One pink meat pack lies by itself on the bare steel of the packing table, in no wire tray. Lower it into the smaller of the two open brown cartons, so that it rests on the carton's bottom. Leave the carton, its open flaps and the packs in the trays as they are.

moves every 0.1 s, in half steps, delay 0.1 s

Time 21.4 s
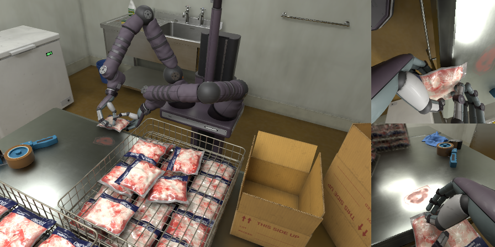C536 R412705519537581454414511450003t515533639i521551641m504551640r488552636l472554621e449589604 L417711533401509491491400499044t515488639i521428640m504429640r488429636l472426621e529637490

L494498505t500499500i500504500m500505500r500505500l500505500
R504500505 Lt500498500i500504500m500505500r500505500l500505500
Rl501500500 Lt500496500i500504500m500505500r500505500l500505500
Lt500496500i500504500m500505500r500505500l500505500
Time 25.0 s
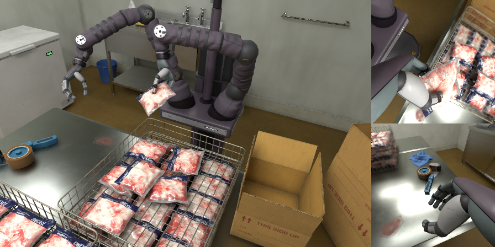C536 R373670531537580453414511450038t515516639i521568640m504569640r487569636l472571621e450588606 L476639487459562433435429474013t517473639i520443642m504447641r487450637l472449621e565597507

L595462414501468504500e563492507
L595466414502472506500
L598470414501476507500i500511496
L598472414502478509500l500501500
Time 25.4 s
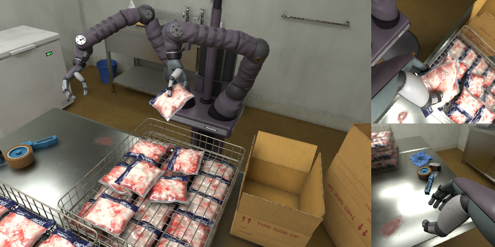C536 R373670531538580453414511450038t515516639i521568640m504569640r487569636l472571621e450589606 L494632469472562427444428460013t517473639i520443642m504448640r487450637l472449621e579595509

L598476414500480510500r501503499
L599480413500482510500
L601482414499484508500
L601484414499484508500
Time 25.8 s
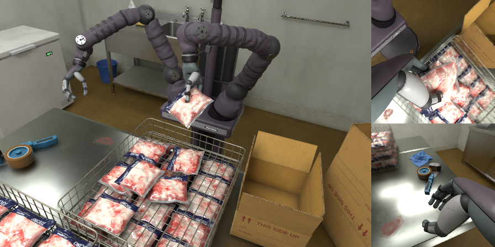C536 R373670531538580453414511450038t515516639i521568640m504569640r487569636l472571621e450589606 L509629456476561425452425455012t517473639i521443642m504448640r487450637l472450621e588593513

L602486416500486510500m501505499
L603488415499486511500e544498521
L603490415499486511500
L605490416499488511500
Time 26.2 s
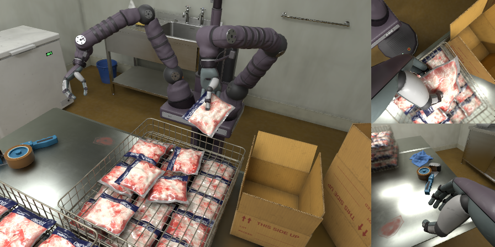C536 R373670531537580453414511450038t515516639i521568640m504569640r487569636l472571621e450589606 L526627440479560423460422451012t517473639i521444642m504448641r487450637l472450621e597592518

L603494417499488511500t499486496
L605494416499488511500
L603498417499488511500
L606500418499488511500
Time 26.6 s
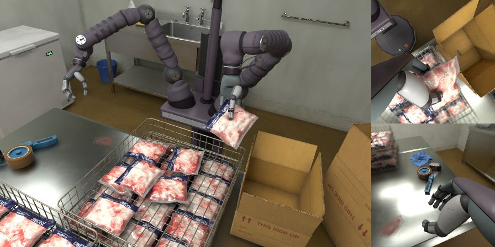C536 R373670531537580453414511450038t515516639i521568640m504569640r487569636l472571621e450588606 L546626423481558421470420448012t517472639i521444642m505449641r487450637l472450621e603594519

L606504418497488512500t499487497
L607508419497488512500
L605514421499490511500
L605518423499490511500
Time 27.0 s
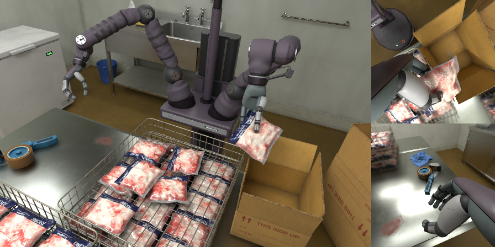C536 R373670531537580453414511450038t515516639i521568640m504569640r487569636l472571621e450588606 L562627410482557420479418447012t517472639i521444642m505449641r487450637l472450621e607596516

L596524431499490508500
L586528441499490508500
R501498502 L566532454r500503499
L550532466499496506500
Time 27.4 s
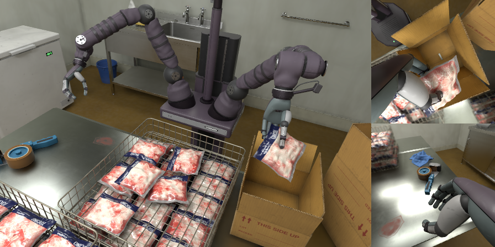C536 R373670531537580453414511450038t515516639i521568640m504569640r487569636l472571621e450588606 L578632398483556419487417446011t517472639i521444642m505449641r487450637l472450621e611603510

L532530480
L521524491l500501500
L509514498
hold
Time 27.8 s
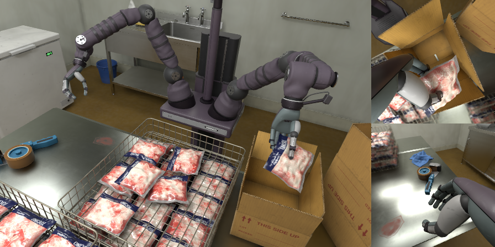C536 R373670530537580454414511450038t515516639i521568640m504569640r487569636l472571621e450588606 L583637394483556419489417446011t517472639i521444642m505449641r487451637l472451621e614606507

hold
hold
hold
hold
L501496504
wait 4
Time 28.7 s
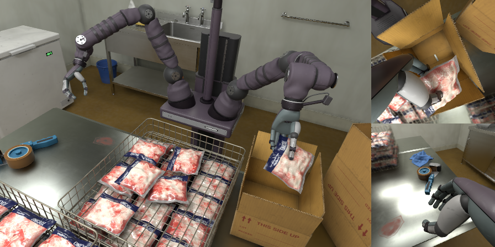C536 R373670530537580454414511450038t515516639i521568640m504569640r487569636l472571621e450588606 L583637394483555418489417446011t518472639i521444642m505449641r487451637l472451621e614606507

hold
hold
hold
hold
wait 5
